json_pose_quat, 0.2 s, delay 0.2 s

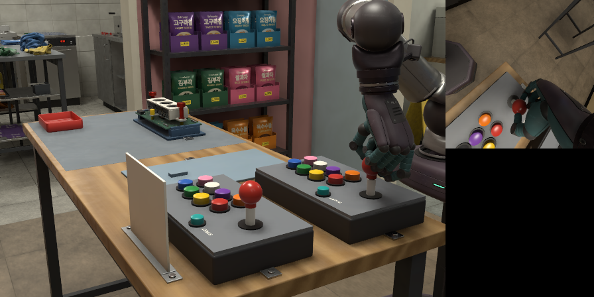R 502 264 91, 14 -48 -87, -24 83 -50, 17, tips 16 24 106, 17 68 108, 7 44 67, -10 40 60, -21 40 54. Camera 1038 922 363, -36 -89 -28, -92 38 -1
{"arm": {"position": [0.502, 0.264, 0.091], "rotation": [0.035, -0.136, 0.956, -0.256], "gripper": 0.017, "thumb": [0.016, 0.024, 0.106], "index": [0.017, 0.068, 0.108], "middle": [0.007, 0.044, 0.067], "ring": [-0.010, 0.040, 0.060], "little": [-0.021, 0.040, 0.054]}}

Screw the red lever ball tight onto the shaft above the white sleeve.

{"arm": {"position": [0.498, 0.261, 0.090], "rotation": [-0.098, 0.368, 0.893, -0.241], "gripper": 0.002, "thumb": [0.017, 0.035, 0.103], "index": [0.019, 0.054, 0.102], "middle": [0.007, 0.044, 0.063], "ring": [-0.010, 0.041, 0.057], "little": [-0.021, 0.041, 0.052]}}
